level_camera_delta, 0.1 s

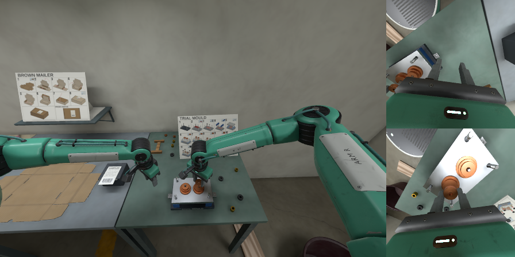R 29 581 353, 1 100 0, -79 1 61, 34. L -198 561 347, 0 100 0, -79 -1 61, 45. Base. Camera 718, 0 59 81, 100 0 0

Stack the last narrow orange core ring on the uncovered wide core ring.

R500503500500500500466 L500500500500500500500 B500500500
